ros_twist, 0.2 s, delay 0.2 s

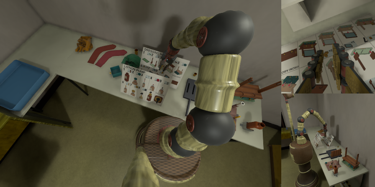R 593 25 228, 7 10 -99, 60 79 12, 19. Base. Head 2 67. Camera 40 198 985, 39 1 -92, 3 -100 0

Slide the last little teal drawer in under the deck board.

twist: {linear: {x: 0.003, y: -0.001, z: -0.002}, angular: {x: 0.00, y: 0.00, z: 0.00}}
gripper: {position: 0.019}
cmd_vel: {linear: {x: 0.017, y: 0.031}, angular: {z: 0.00}}
head: {pan: 0.00, tilt: 0.00}
